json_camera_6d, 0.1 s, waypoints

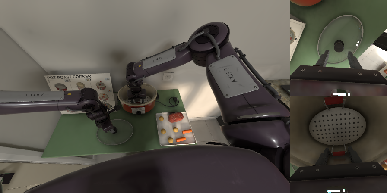R -51 41 681, 0 58 81, 100 -6 4, 56. L -212 186 595, 0 58 81, 55 68 -49, 56. Base. Head -12 54. Camera 696, 0 -59 -81
{"right": {"position": [-0.051, 0.041, 0.681], "rotation": [-0.073, -0.811, 0.581, 0.997, -0.062, 0.039], "gripper": 0.056}, "left": {"position": [-0.212, 0.186, 0.595], "rotation": [0.837, -0.445, 0.319, 0.547, 0.679, -0.490], "gripper": 0.056}, "base": [0.000, 0.000, 0.000], "head": [-0.208, 0.941]}

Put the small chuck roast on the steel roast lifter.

{"right": {"position": [-0.049, 0.017, 0.647], "rotation": [-0.073, -0.812, 0.579, 0.997, -0.060, 0.041], "gripper": 0.080}, "left": {"position": [-0.212, 0.186, 0.594], "rotation": [0.837, -0.445, 0.319, 0.547, 0.679, -0.490], "gripper": 0.056}, "base": [0.000, 0.000, 0.000], "head": [-0.206, 0.940]}
